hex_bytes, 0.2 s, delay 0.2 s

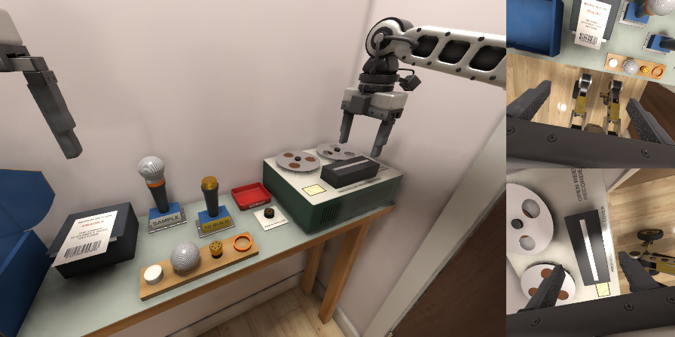R 251 181 428, 0 100 0, 43 0 -90, 78. L -255 84 172, 0 100 0, 92 0 39, 110. Base. Camera 1133, 0 50 87, 100 0 0

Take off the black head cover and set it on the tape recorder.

7F07FF93C7FF7FE8204A7800800800800800800000800800800
